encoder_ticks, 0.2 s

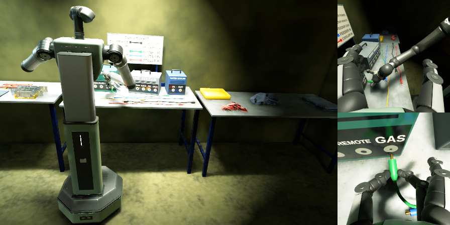R joints 28 20 -45 90 -9 -75 150, 659 -132 918, 59 -14 -80, -12 -99 9, 12, tips 0 -15 144, 23 77 146, 0 14 146, -23 83 143. L joints 43 44 -19 111 -66 33 148, 489 62 1319, -5 -99 -15, -100 6 -6, 126, tips 0 76 145, 23 -74 147, 0 -74 147, -23 -74 147. Torso joints 866. Base. Camera -1596 -407 1669, 90 -14 -41, -12 -99 7
2369,2281,1531,3071,1941,1194,3751,12,0,-15,144,23,77,146,0,14,146,-23,83,143,2539,2548,1834,3315,1295,2426,3734,126,0,76,145,23,-74,147,0,-74,147,-23,-74,147,866,0,0,2048

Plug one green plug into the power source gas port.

2379,2276,1527,3056,1947,1198,3750,0,0,-5,140,23,77,146,0,-4,138,-23,88,141,2538,2548,1835,3316,1295,2426,3735,126,0,76,145,23,-74,147,0,-74,147,-23,-74,147,866,0,0,2048
